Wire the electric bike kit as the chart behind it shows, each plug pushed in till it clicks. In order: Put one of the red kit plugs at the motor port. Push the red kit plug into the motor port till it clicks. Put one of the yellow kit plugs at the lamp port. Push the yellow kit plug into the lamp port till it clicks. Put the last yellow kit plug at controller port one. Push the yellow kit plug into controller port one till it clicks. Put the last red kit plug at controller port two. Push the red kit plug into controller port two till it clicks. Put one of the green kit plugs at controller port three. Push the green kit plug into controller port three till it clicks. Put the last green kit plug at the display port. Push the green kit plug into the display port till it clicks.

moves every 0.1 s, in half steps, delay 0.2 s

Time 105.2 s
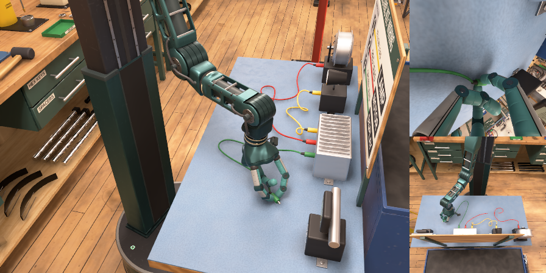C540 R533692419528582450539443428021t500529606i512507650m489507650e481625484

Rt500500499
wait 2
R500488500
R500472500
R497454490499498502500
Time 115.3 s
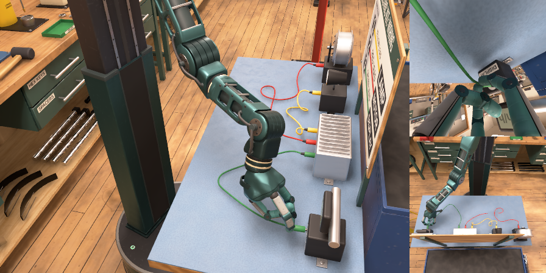C540 R537682385545575452586448499016t500529604i509505648m491505648e490614465

R535494493
R529496494t500499499
R524496495
R517496497t500500501
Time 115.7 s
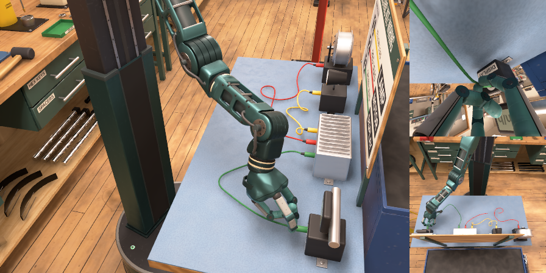C540 R538682385545576452586449499016t500529603i509505647m491505647e491613464

R511498498
R507500500
R504500501
R506500499t500501502
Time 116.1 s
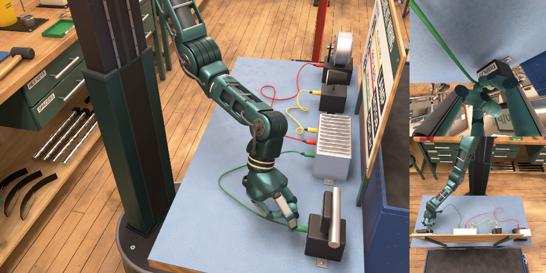C540 R538682385546575452585448500017t500529604i509505647m491505647e490614465

hold
Rt500500499
Ri503502499m498501499
R506500499i507504499m493504499
Ri507504499
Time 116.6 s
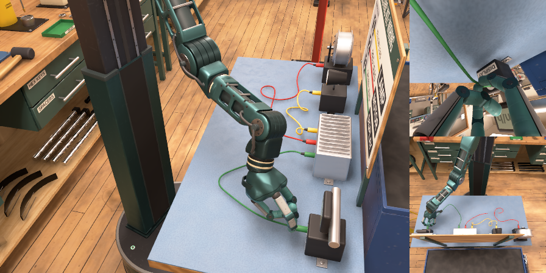C540 R538682385546575452585448500017t500529604i509505647m491505648e490614465

Ri507504499m493504499
Rt500500501i508504501m491505500
Rt500500502i504502504m495503504
Ri499499503m500500503
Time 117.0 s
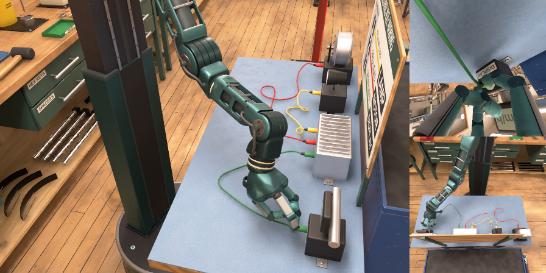C540 R539682385546575452585448501028t500529603i517510646m484509646e490614465

R500500500t500500502i497498502m504498502
Ri499499503m502499503
R502500501
hold
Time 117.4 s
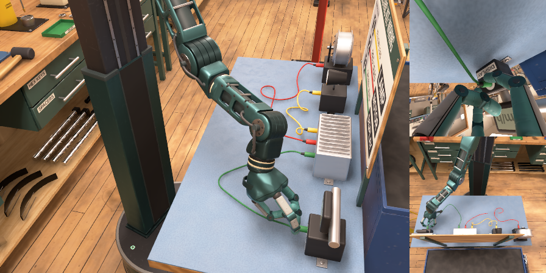C540 R538682385546575452585448500031t500529606i518510650m482510649e490614465

hold
hold
R497484508t500470537m499500501
R488466516t500449543i505503500m494503500
R471452523504498498500t500444535i510506500m490506500
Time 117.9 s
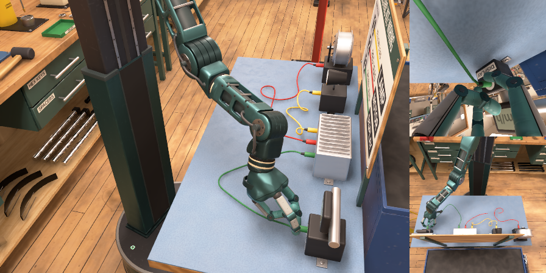C540 R539682385546575452585448500031t500528609i519511652m482511652e490615466

R454444529509498494500t500460513i514508500m486508500
R445444539515498489500t500474503i515509500m484509500
R441450551520496483500t500480500i516509500m484509500
R445454562524496480500t500482500i516509500m484509500
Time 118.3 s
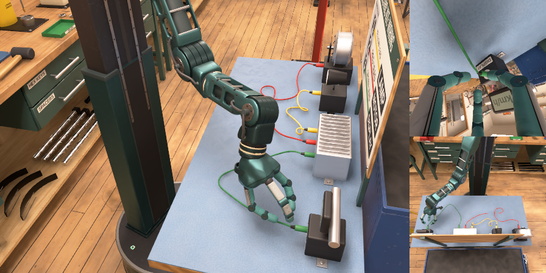C540 R532671391549576456584445499052t500467652i530517652m470517652e482621473

R450456568525496479500t500481500i516509500m484509500
R457458570523498479500t500482500i516509500m484509500
R459460567518498479500t500483500i516509500m484509500
R465466558507498480500t500482500i516509500m484509500
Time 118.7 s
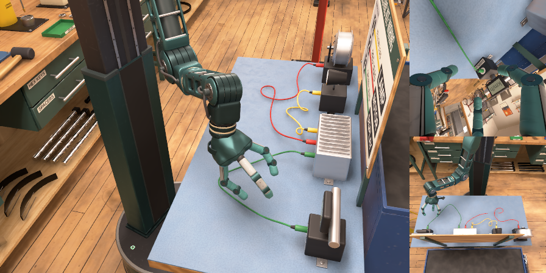C540 R520661405560574470575435490098t500442652i549529653m450529653e472626479

R471474550497498483500t500481500i516509500m485509500
R477482538494500488500t500490501m489506500
R485488524494500491500t500495500
R493494512496500495500t500497500m499501500
